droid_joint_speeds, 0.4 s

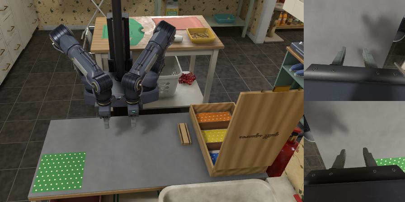R joints -13 39 14 83 -29 70 -53, 503 -68 116, 0 0 -100, 100 0 0, 45. L joints -20 39 6 82 -24 69 -55, 503 57 116, 0 0 -100, -100 0 0, 45. Torso joints 491. Base. Camera 1398 33 946, -78 10 -62, 11 99 2

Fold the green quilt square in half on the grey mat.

[0.00, 0.00, 0.00, 0.00, 0.00, 0.00, 0.00, 0.59, 0.00, 0.00, 0.00, 0.00, 0.00, 0.00, 0.00, 0.59, 0.000, 0.000, -0.297, 0.000]
